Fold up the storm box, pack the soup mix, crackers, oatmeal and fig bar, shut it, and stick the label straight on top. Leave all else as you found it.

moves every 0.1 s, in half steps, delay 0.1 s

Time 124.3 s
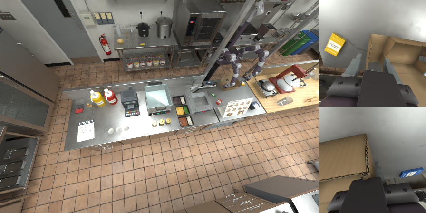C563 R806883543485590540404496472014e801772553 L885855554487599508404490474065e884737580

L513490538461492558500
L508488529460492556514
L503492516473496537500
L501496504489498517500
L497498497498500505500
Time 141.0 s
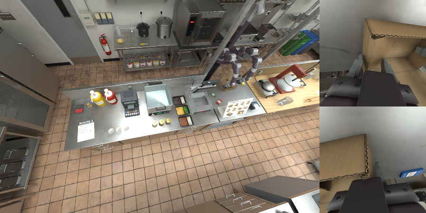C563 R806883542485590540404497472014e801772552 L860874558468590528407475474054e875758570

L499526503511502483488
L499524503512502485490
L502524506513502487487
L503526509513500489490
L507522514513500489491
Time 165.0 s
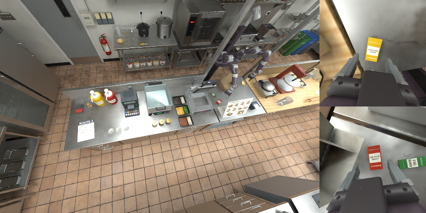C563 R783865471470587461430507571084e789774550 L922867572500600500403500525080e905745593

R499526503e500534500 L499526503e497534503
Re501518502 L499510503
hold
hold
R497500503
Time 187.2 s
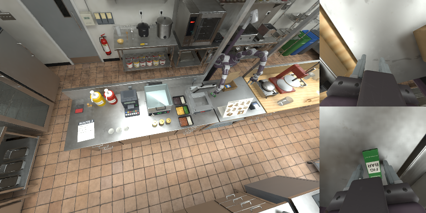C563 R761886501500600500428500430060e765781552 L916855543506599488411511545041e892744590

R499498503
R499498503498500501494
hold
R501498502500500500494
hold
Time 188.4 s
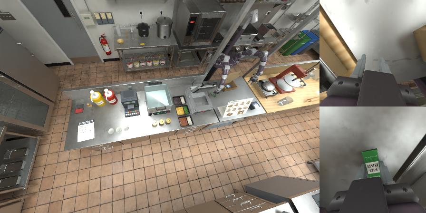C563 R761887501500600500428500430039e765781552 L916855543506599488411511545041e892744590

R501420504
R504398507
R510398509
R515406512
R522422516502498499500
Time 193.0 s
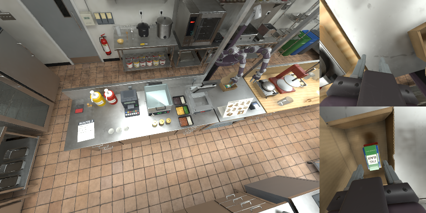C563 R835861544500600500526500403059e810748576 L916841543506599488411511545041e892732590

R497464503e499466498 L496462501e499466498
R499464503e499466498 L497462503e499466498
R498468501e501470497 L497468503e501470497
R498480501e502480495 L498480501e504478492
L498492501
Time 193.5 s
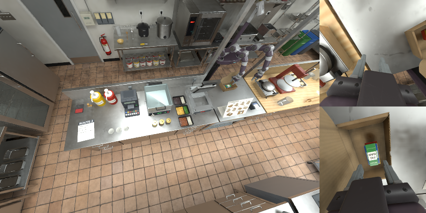C563 R835853544500600500526500403059e810739576 L916833543506599488411511545041e892723590

hold
hold
R497496503
R497498503
R501506485 L497500503
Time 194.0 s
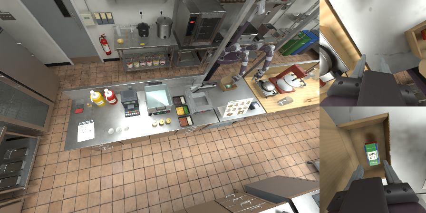C563 R835853544500600500526500403059e810738576 L916833543506599488411511545041e892721590

R509518459500500500496 L497504503497502499500
R518534437 L497504503
R526548423499500498475
R521574438
R510598469
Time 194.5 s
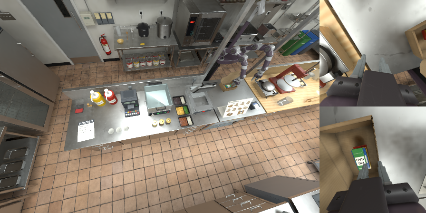C563 R840861530500600501526501403030e812749569 L916834544506599487412512546041e892721590

R502582493
R498538501497500499470
hold
hold
hold
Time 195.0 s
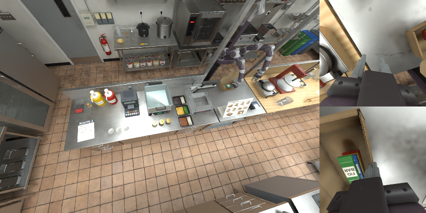C563 R840874528500600500526500403003e814764565 L916833544506599487412512546041e892721590

R497504503
hold
L498498501
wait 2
R490504501500514500500 L522488454483504489500
R480504498500528500500 L544476407466506480500
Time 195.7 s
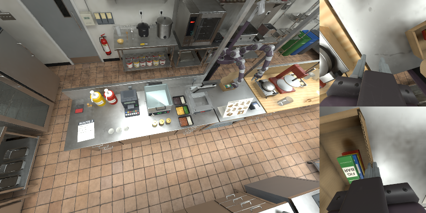C563 R840874528500600500525500403003e814764565 L916834543507599486412512546041e892722590

R470504498500538500500 L554464386455506475500
R463504498502542499500 L552456387455506473500
R454504503502554499500 L551446391454508471500
R448504507502566499500 L547438397454508471500
R444504515501574497500 L543430405454506471500
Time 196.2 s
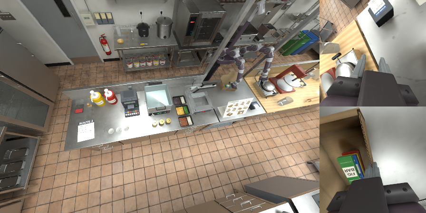C563 R832874527500600500486500401003e810762564 L931824514526583450422548540041e893725587

R443504520502574499500 L542424412454506471500
R448504526502574499500 L534416414452506472500
R450504534502576499500 L519410415452510476500
R454506539503576501500 L488410417451520485500
R460506543503574501500 L455414418451532494500
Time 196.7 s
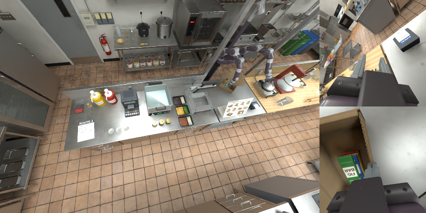C563 R820874532501600499428500430003e804756564 L940804490536550421438576520041e894730584

R466506548504576501500 L423422425454544503500
R472506548504576501500 L401436439462554511500
R481506544504574499500 L381452461472562518500
R491506541504574499500 L368468480485566524500
R502506537504576499500 L364490504500568525500
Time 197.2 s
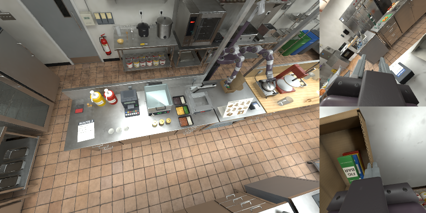C563 R814874542501600498401500489003e802752566 L917788474494521402439576520041e895734582

R510506535504576499500 L367508527511570526500
R518506528504576499500 L391518540520558521500
R525506523504576499500 L419524543524544515500
R532506519504574499500 L438526542523538511500
R539506514503576497500 L446528546525536511500
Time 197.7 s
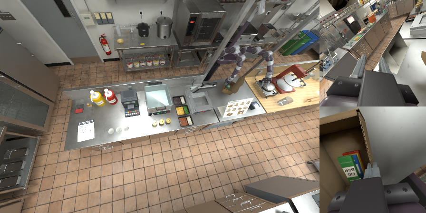C563 R819874548500600499415500553003e806751569 L890791481446527420444560558041e896737580

R546506505503576497500 L452530552530534509500
R551506500503574497500 L458532557534532507500
R549504494501562497500 L464536561535530505500
R542504492501548496500 L468538566537530504500
R535504492501538496500 L476540572542526500500
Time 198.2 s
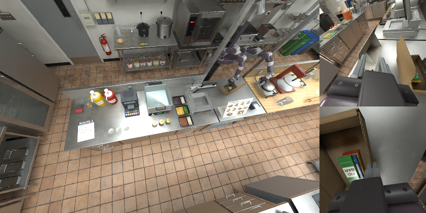C563 R830874547499600500460500592003e812753571 L880799495426541447460536584041e897739579

R527504493501534496500 L487542579545524495500
R516504497501524496500 L492540577546522493500
L496534567544520493500
L495520542530514496500
hold
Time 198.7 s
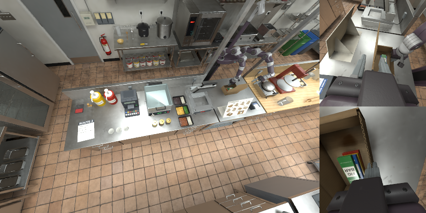C563 R835874545499600499478500598003e815755572 L878808511420556477476506597041e897741578

L496500506
hold
L494500502
L477510501
L456522500500500500497
L442530499
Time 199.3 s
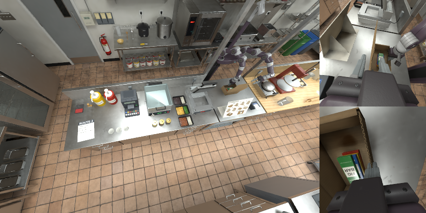C563 R835874545499600500478500598003e815755571 L876810513420557483479500598041e897743577

L442532497500498500500
L453528497
L470518498
L485508499
L494502500500500500497
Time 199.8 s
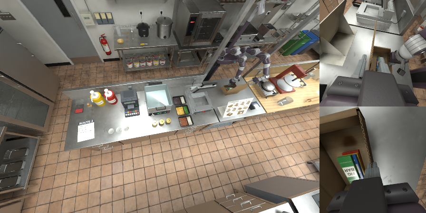C563 R835874545500600500478500598003e815755571 L864817512420557482478500598038e891744574

hold
L499498503499500498485
hold
hold
hold
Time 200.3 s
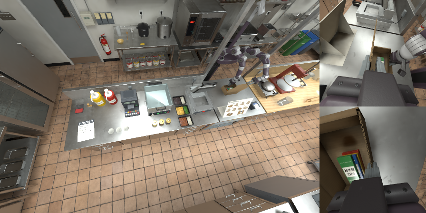C563 R835874545500600500478500598003e815755571 L864818512420558482478500598020e890743574

L498498501500500500480
hold
hold
hold
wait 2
L496498508480500496500
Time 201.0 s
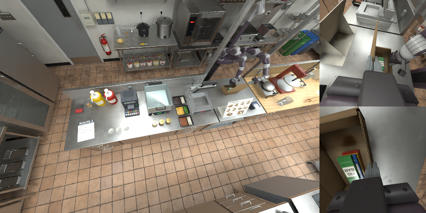C563 R835874545500600500478500598003e815755571 L864818511420558482479500598006e890744574

L493500517457500492500
L491504524439500487500
L492508526429500484500
L492512526424502482500
L493516523424502482500
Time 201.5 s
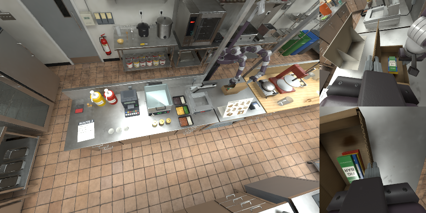C563 R835874545500600499479501598003e815755571 L862819516426550456480546587007e890735580

L495520521424500482500
L495524516424500482500e514548491
L496526512426500481500e518566483
L497528510424500482500e516584480
L496528508422498482500
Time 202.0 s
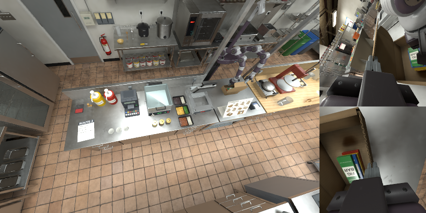C563 R835874545500600499479501598003e815755571 L862824521431523431492592539003e893743580

L496526506423498484500
L496526501423500484500
L497526497423500484500
L499524492423500484500
L499520492427498485500
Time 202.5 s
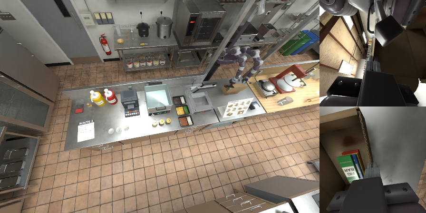C563 R835874545500600500480501598003e815755571 L861832521431483429506596472003e895772577

L499512496452498491500
L498502501482498496500
hold
hold
L497492503516498503500
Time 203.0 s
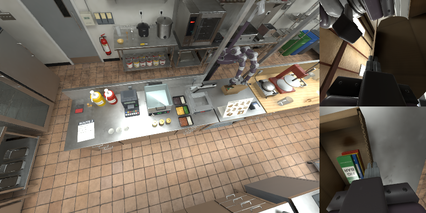C563 R835874545501600499479501598003e815755572 L862835520430469435511584447002e894787578

L497488503534498507500
R494502506 L496482506541500509500
R488492508500500500525 L494480508541500509510
R471444508 L496478506548500509505
R454398503500494500516 L497478503551502512500
